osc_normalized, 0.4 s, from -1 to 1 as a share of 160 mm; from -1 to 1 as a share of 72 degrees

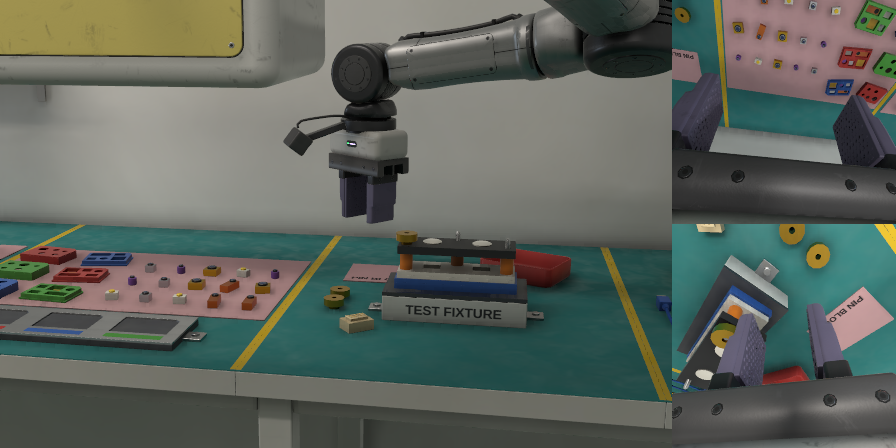R 475 -128 127, 0 0 -100, 65 76 0, 38. L 448 106 295, 0 0 -100, 0 100 0, 94. Base. Camera -658 -294 369, 96 18 -22, 18 -98 0

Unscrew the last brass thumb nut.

[-0.137, -0.279, 0.154, -0.001, 0.000, -0.453, 0.20, 0.000, 0.000, 0.000, 0.000, 0.000, 0.000, -1.00, 0.000, 0.000, 0.000]
